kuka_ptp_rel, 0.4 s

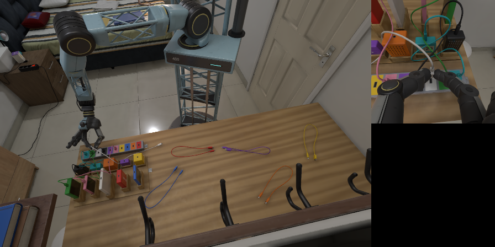R joints 41 77 -21 92 -77 -65 110, 600 -467 101, 70 28 -66, 38 -93 0, 2, tips 0 -16 175, 30 126 155, 0 9 177, -30 126 155. Torso joints 726. Camera 904 253 1016, -54 -21 -81, -31 95 -4

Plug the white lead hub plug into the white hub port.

PTP_REL {A1 0.37, A2 2.79, A3 0.21, A4 -2.16, A5 0.83, A6 0.17, A7 -4.22}
GRIP(0.0)
